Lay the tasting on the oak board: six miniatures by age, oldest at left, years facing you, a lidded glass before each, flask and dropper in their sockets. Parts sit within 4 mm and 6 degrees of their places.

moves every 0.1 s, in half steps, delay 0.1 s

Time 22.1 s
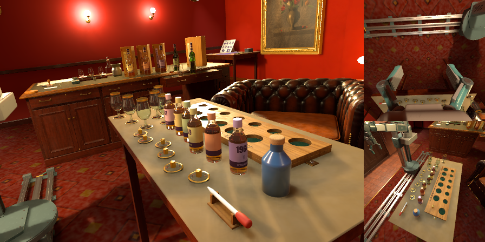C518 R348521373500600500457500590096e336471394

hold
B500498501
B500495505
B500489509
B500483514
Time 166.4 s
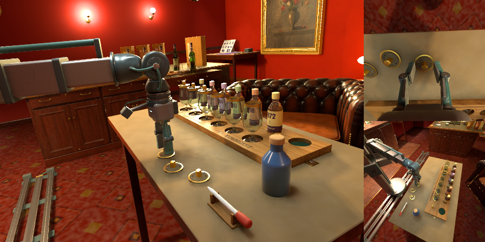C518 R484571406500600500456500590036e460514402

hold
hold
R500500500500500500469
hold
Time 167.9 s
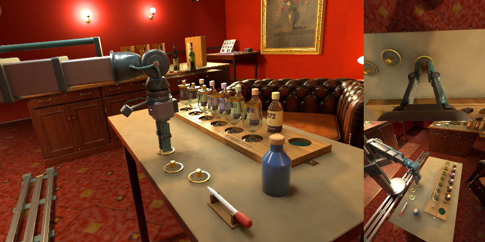C518 R485567407500600500456500590013e461509403

R543400542
R557400554
R563406562
R569412570
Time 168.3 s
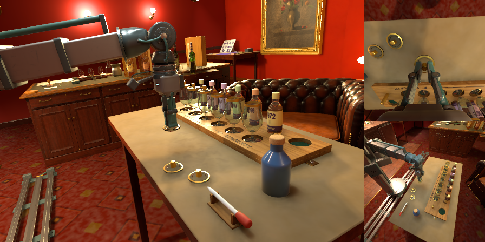C518 R493550415500600500456500590013e470494411

R572416572
R575420575
R577426576503502500500
R582434580
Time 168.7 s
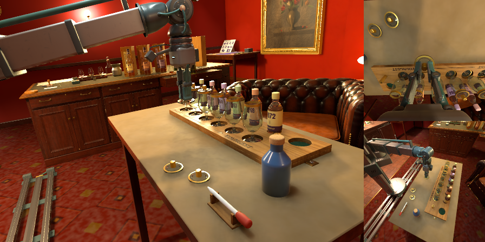C518 R505535427499600499456500590013e484481423

R583446584
R586468587
R585492586
R572522572
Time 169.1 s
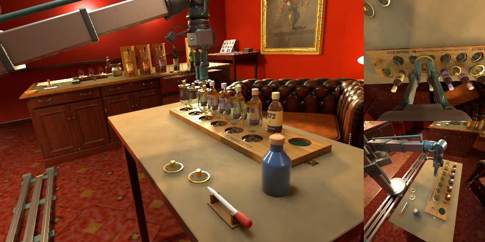C518 R520526442499600500457499590013e499475436

R555540555
R532544533
R514536517
R503520505
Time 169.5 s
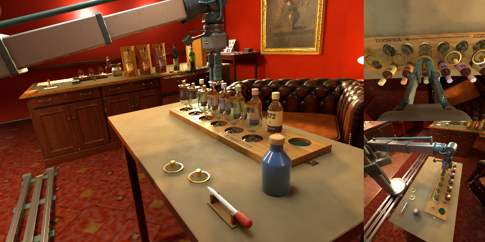C518 R529533451499600500457499590013e506481443

R502508501
hold
hold
hold
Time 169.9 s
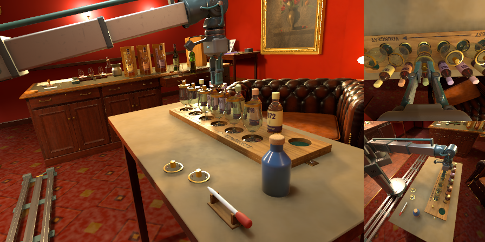C518 R530534452500600501457499590013e506481443

R500512500
R500524500
R500528500
R500524500
